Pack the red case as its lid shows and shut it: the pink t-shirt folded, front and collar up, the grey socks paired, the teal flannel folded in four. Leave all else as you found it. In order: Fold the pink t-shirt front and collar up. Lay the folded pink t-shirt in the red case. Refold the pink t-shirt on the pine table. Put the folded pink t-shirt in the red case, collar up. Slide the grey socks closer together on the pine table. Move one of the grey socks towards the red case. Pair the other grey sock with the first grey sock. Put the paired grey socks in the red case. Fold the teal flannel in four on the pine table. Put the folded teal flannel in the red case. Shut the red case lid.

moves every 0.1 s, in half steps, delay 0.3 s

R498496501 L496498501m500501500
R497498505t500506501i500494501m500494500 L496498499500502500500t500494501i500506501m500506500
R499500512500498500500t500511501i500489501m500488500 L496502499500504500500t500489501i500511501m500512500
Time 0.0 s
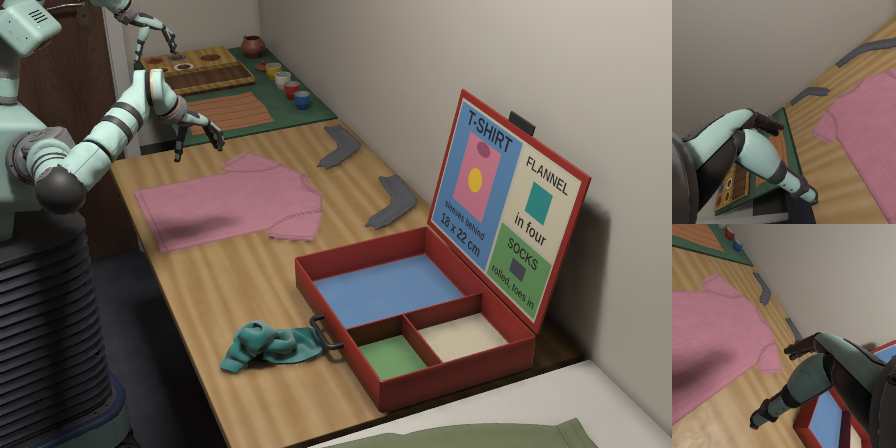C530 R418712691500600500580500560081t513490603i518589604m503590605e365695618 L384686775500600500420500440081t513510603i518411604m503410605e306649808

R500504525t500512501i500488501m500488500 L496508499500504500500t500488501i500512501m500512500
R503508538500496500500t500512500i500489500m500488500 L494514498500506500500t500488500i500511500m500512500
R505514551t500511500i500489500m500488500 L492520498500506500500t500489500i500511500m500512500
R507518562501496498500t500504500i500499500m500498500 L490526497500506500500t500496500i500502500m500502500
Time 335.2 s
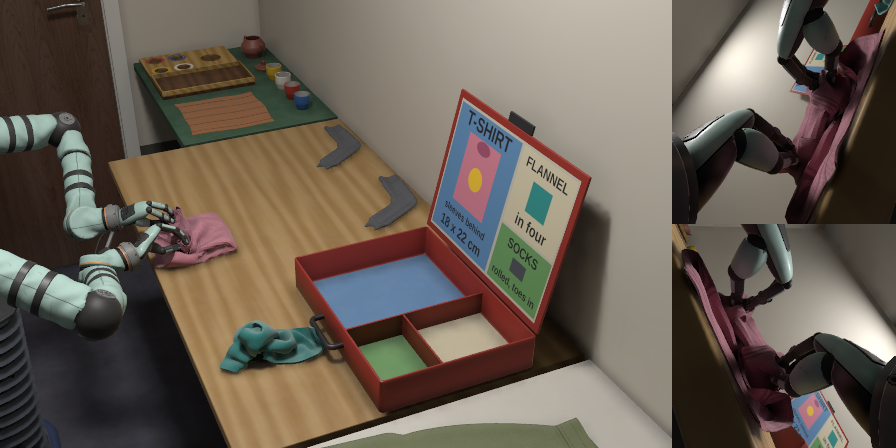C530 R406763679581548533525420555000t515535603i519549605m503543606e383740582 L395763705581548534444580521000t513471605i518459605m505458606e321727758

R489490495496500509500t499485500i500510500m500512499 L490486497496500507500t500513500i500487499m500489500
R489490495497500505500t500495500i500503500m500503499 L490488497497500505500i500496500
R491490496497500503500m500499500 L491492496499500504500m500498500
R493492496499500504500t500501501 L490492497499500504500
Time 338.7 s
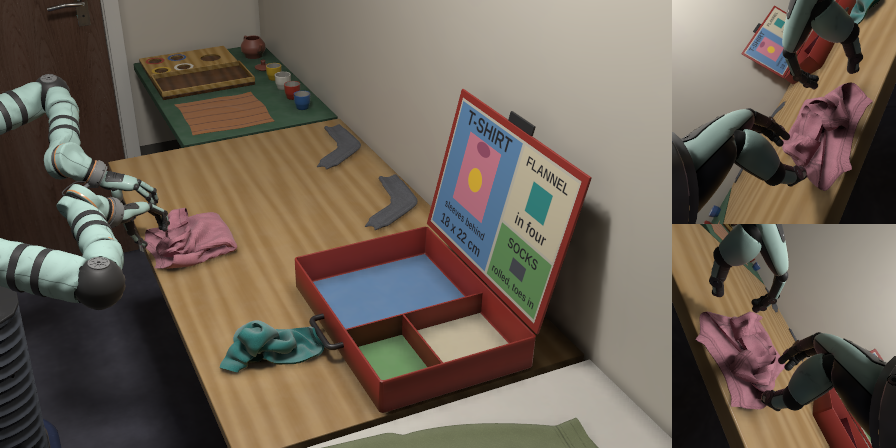C530 R392753672534593514564466569042t512512604i518567605m504567605e388721579 L380753701534593514406534503042t513488605i518433606m503433606e317705764

R530490520488496522500 L539488516492502523500
R532488521490496522500 L543488519492504523500
R530488520490496522500 L543488517492504523500
R528490520488496524500 L540490514492502525500
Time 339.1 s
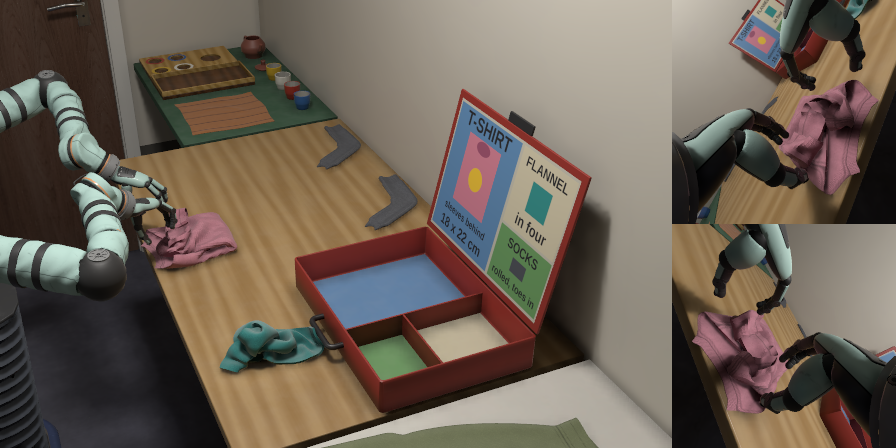C530 R397752675521597507566480572049t512509604i518570605m504570605e389717582 L386752703520598510402520503049t513491605i518429606m503429605e317702763

R525492517488496522500 L534492513492502525500
R519494513489496520500 L526494511493502521500
R512502509492498514500 L515500506496502515500
R504510507494500507500 L510510503499502510500
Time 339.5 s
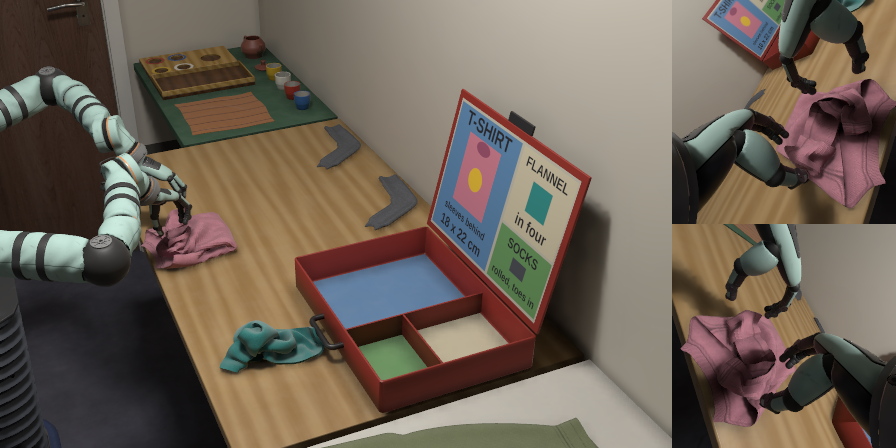C530 R403751679503600498566499575049t512508604i518570605m504570605e390713589 L395751707501600503400501505050t513491605i518429606m503429605e321700760

R503522505495500505500 L508520502500502506500
R503530505495498505500 L506528502500500506500
R503534503495498503500 L504534501500500506500
R503532503495500503500 L504532501500502506500
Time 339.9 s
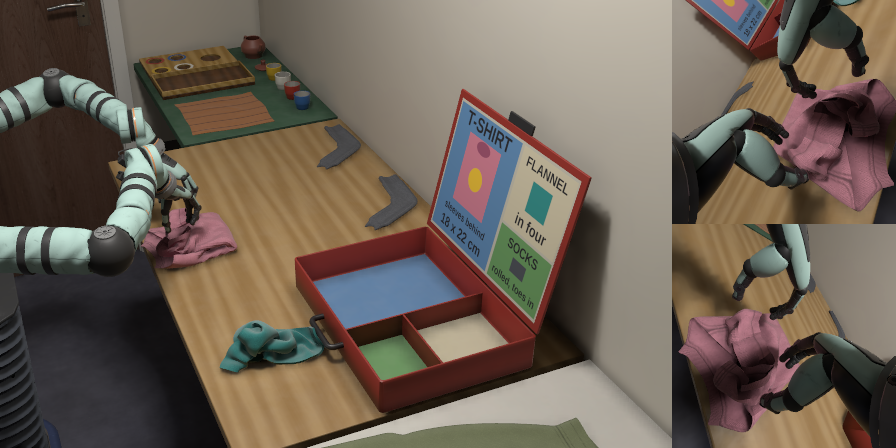C530 R406753681493599492564510576049t512508604i518570605m504570605e390714593 L399753708489599500401489506050t513491605i518429606m503429605e324701757

R499524502495500503500 L502524501501502504500
R500516500497498503500 L500516500501500504500
R498508499 L498506499501500502500
hold
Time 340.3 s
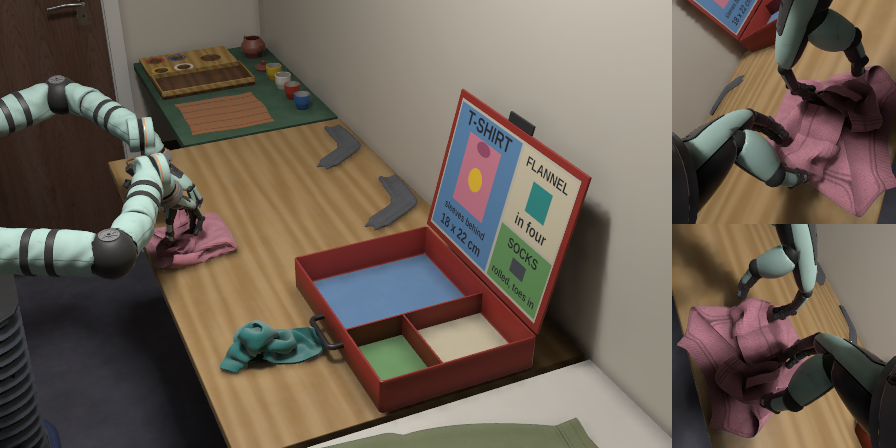C530 R407761682490599488563516576049t512508604i518570605m504570605e390717595 L400760708484599501402484507050t513491605i518429606m503429605e326705756

hold
L498496499
Rt500504500i500496500m500498500 Lt500496500i500502500m500503500
R498496499t500506500i500494500m500495500 Lt500494500i500504500m500505500
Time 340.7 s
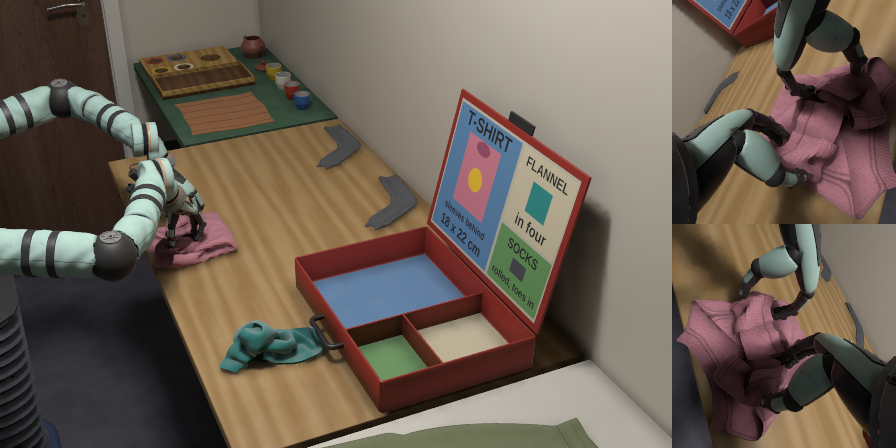C530 R407763682489599487562517576049t512508604i518570605m504570605e390718596 L400762708483598501402482507050t513491605i518429606m503429605e326705755

Li500504500m500505500
Rt500505500i500495500m500495500 Lt500496500i500505500m500505500
Rt500504500i500495500m500496500 Lt500496500i500505500m500505500
Rt500504500m500496500 Lt500496500i500505500m500506500
Rt500503500i500496500m500496500 Lt500496500i500506500m500506500
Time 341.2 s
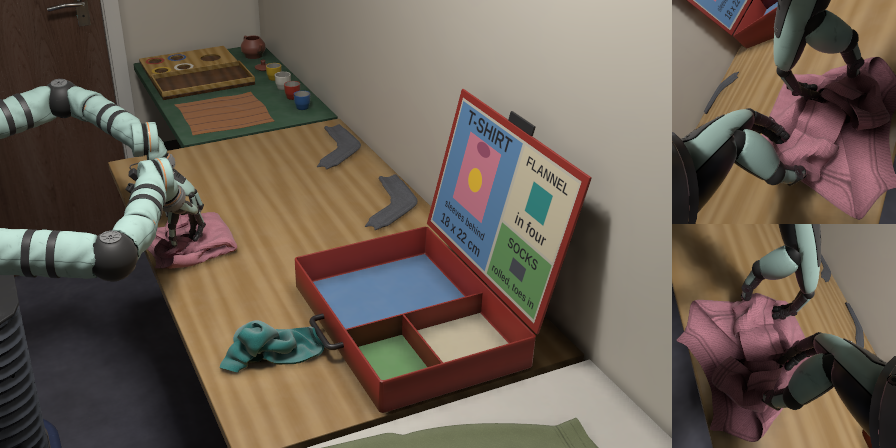C530 R407763682489599487562517576038t512514604i518564605m504565605e390718596 L401762708483598501402483507039t513486605i518434606m503435606e326705755

Rt500504500i500496500m500496500 Lt500496500i500506500m500506500
Rt500504500i500496500m500496500 Lt500496500i500506500m500506500
Rt500504500i500496500m500496500 Lt500496500i500507500m500506500
Rt500504500i500496500m500496500 Lt499495500i500507500m500506500
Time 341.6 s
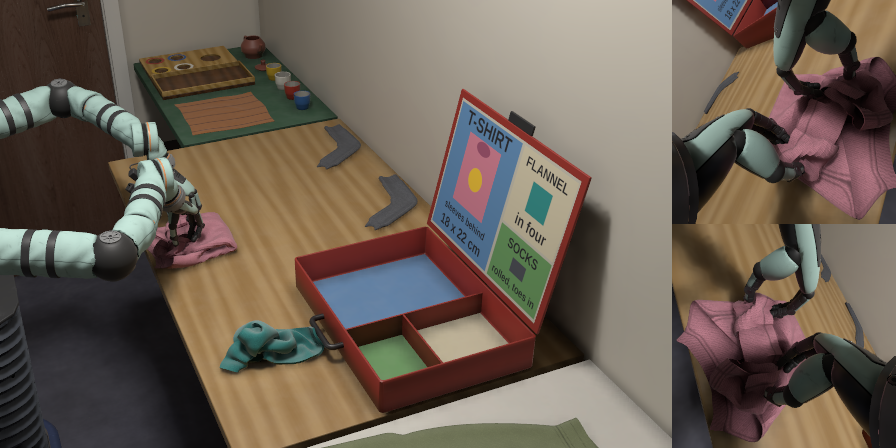C530 R407763682489599487562517576029t513518604i518559605m504560605e390718596 L401762708483598501402483507028t513482605i518441606m504442606e326705755

Rt500504500i500496500m500496500 Lt499495500i500507500m500506500
Rt500504500i500496500m500496500 Lt500495500i500507500m500506500
Rt500504500i500496500m500496500 Lt500495500i500507500m500506500
Rt500504500i500496500m500496500 Lt500494499i500508499m500506499
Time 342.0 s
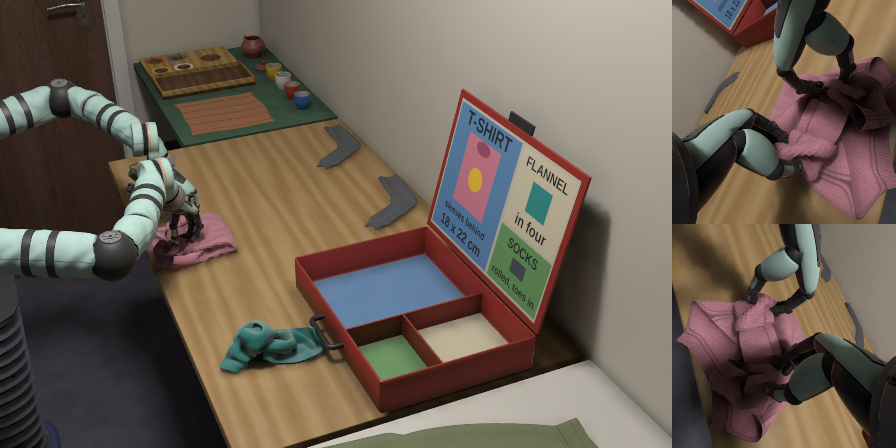C530 R407763682489599487562517576019t513523604i518554605m504555605e390718596 L401762708483598501402483507015t513477605i518449606m504449606e326705755

Rt500504500i500496500m500496500 Lt500494499i500508498m500506499
Rt500504500i500495500m500496500 Lt500494500i500507498m500506500
Rt500504500i500495500m500496500 Lt500496500i500506498m500506500
Rt500504500i500495500m500495500 Lt501491498i499506498m500504498
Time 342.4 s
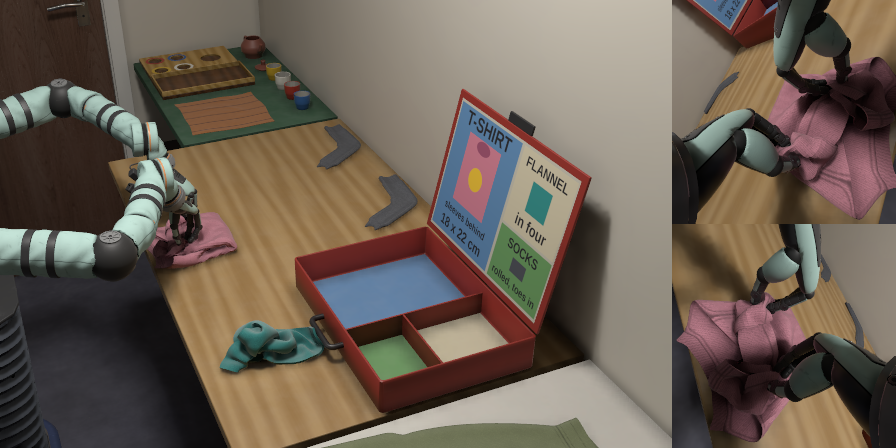C530 R407763682489599487562517576010t513528604i518550605m504550605e390718596 L401762708483598501402483507004t513473605i518456606m503456606e326705755

Rt500505500i500495500m500495500 Lt502474490i497516493m501509495
Rt500505500i500495499m500495500 Lt505462480i496525486m501513491
Rt500505500i500494498m500495500 Lt506459475i495528483m501515490
Rt500506500i500494498m500495500
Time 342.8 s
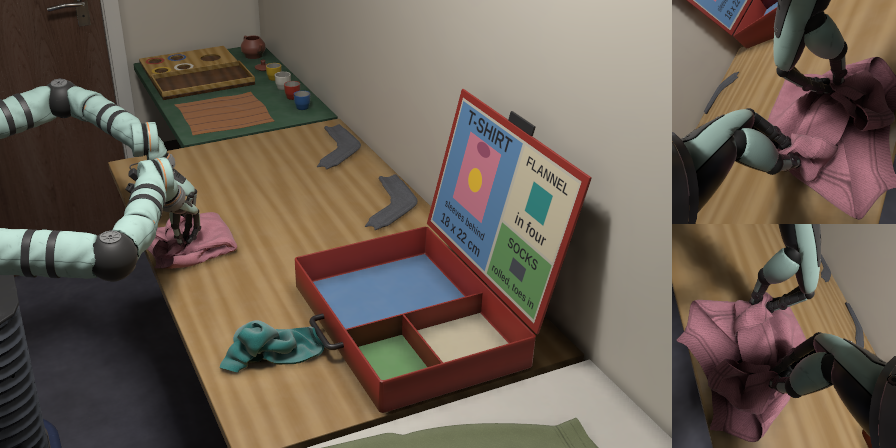C530 R407763682489599487562517576000t513532605i518545606m504545605e390718596 L401762708483598501402483507002t513472605i519457606m503458606e326705755

Rt500507499m500496500 Lm501515491
Rt501511496i499495498m500497498
Rt503527489i497484493m501491495 Lt506459476
Rt506539478i496476486m501487492 Li495528483
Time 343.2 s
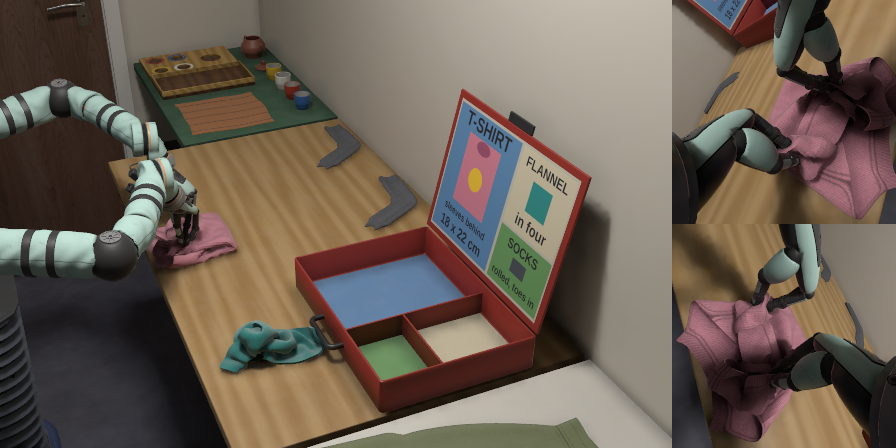C530 R407763682489599487562517576000t512534606i519542605m504540606e390718596 L401762708483598501402483507000t513471605i518458605m504459606e326705755

Rt507541475i496474484m502486492 Lm502515491
Ri496474484 L496496499
R496496499 Lt506458475
Lm502515490
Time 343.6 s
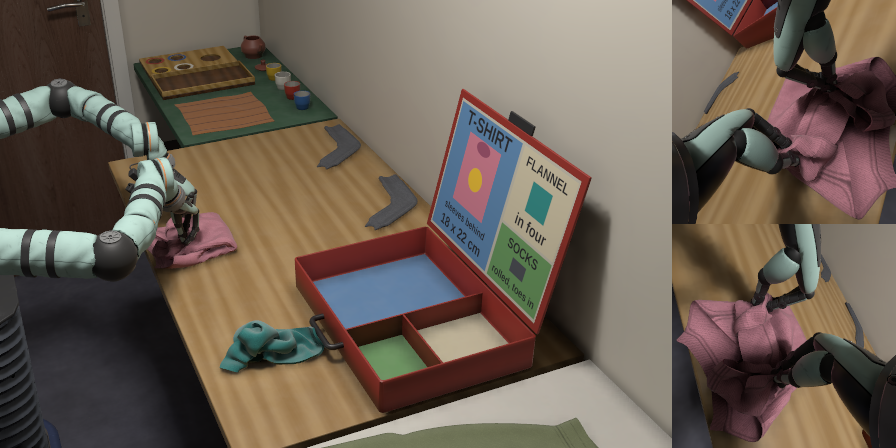C530 R407763682489599487562517576000t511540604i518541605m503537604e390718596 L401762708483598501402483507000t513471605i518458605m503459606e326705755

hold
R498496499 L496496499
R496496499 L496494499
hold
R497496497
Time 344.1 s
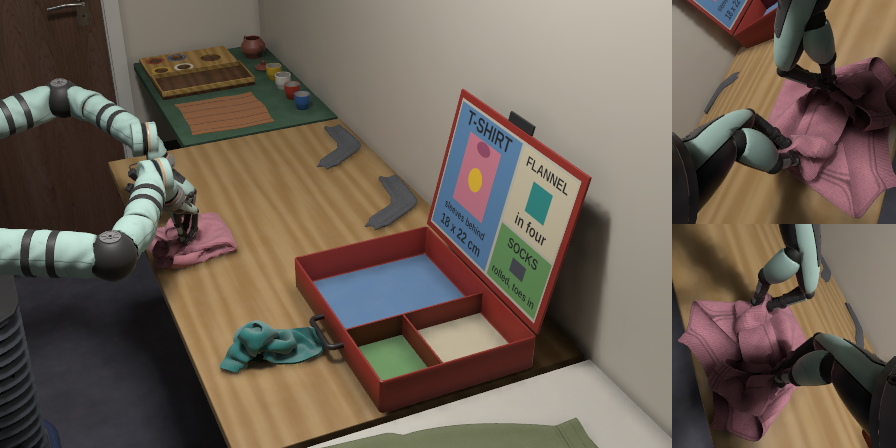C530 R407762682489599487562517576000t511540604i519541605m503537605e390718596 L400762708483598501402483507000t513471605i518458605m503460606e326705755

L496496499
R496494499
hold
hold
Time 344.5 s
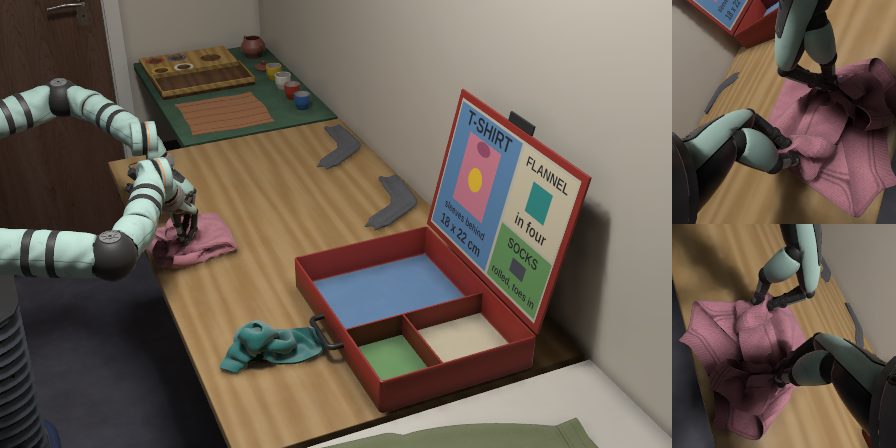C530 R406762682489599487562517576000t511540604i519541605m503537605e390718595 L400762708483598501402483507000t513471605i518458605m503460606e326705755

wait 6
R500492500501502498500 L498492499499500498500
R504486501503502497500 L502486501499500496500
R510478503505500495500 L505478503500500494500
R514472504505500495500 L507472506500500494500e498488499
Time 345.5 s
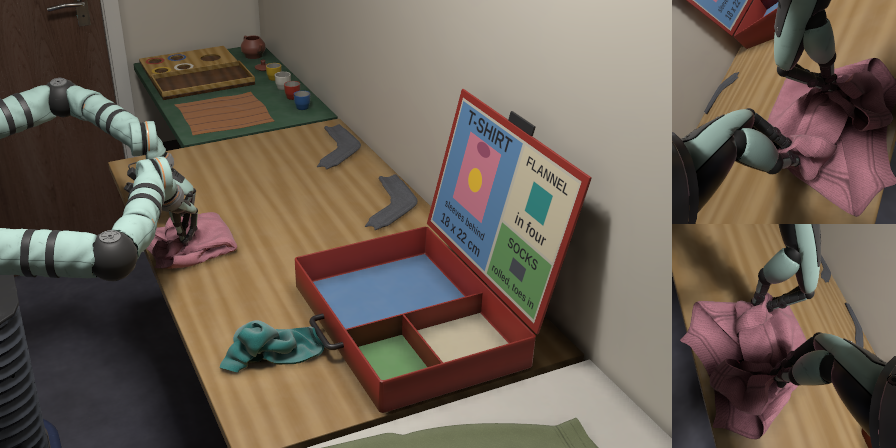C530 R406762682489599487562517576000t511542604i519540605m503537605e390717595 L400761708483599501402483507000t513471605i518458605m503460606e326705756

R517466505505502495500 L511466507498500491500
R519462505507502496500i495474484 L512462509498500491500
R521462507507502496500 L514460510498500491500
R525460508508502494500 L516460508498500491500
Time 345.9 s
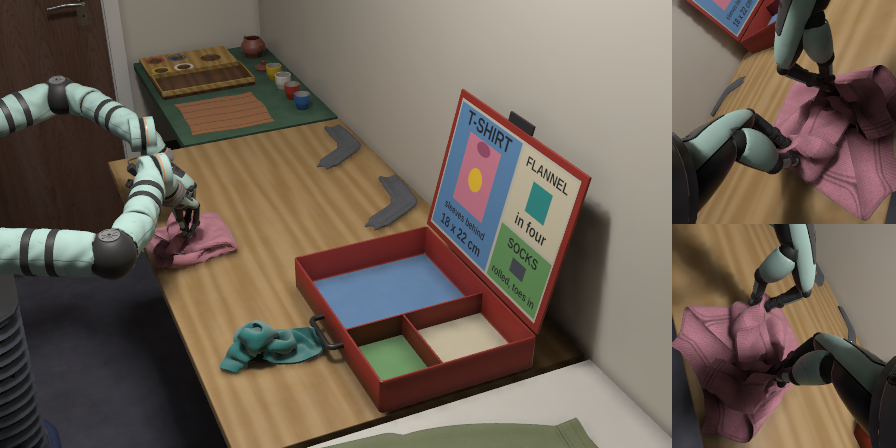C530 R409757683492599491563512577000t511542604i519540605m503537605e390715595 L402757709487599501401487508000t513471605i518458605m503460606e325702756

R525462507508502494500 L516462510498500491500
R523464506507500496500 L518464511500500492500
R525464508506500493500 L520466509502500492500
R528466511504500491500 L524466510503500490500
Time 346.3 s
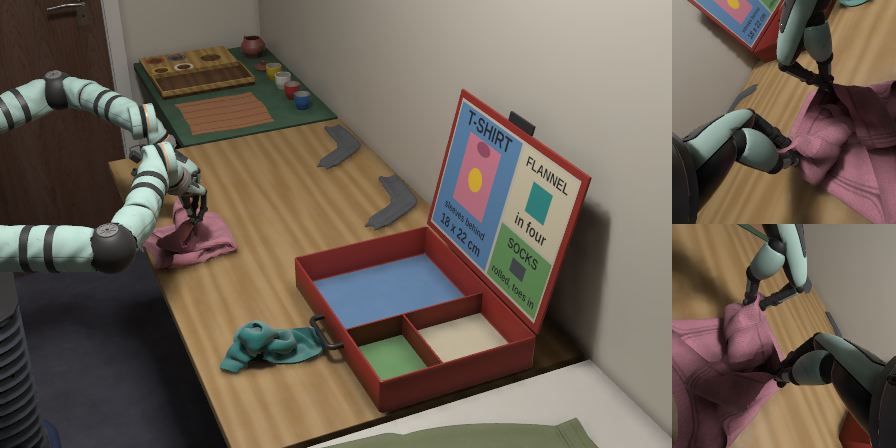C530 R415749685495600496565506576000t511542604i519540605m503537605e390713595 L406749711494600499400494508000t513471605i518458605m503460606e324700757

R534468513504500491500 L529466514503500488500
R537466516505500489500 L533466517505500489500
R537466516505500489500 L533466515504500491500
R538468514505502489500 L533466515504498491500
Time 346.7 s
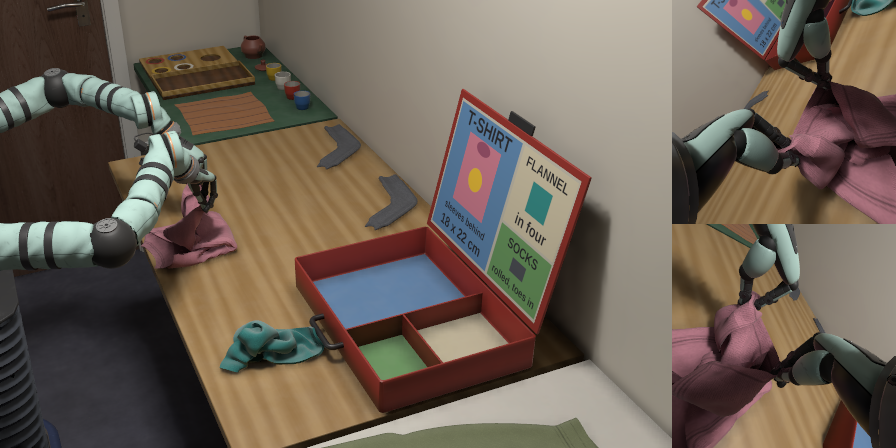C530 R422742687500600500565500576000t511542604i519540605m503537605e390711598 L412742714500600500400500508000t513471605i518458605m503460606e325699755

R534472513504502491500 L531470514505498489500
R528474511503500490500 L528474513503500490500
R520480509503500490500 L518480509502500492500
R511486505504500493500 L511486505504500493500
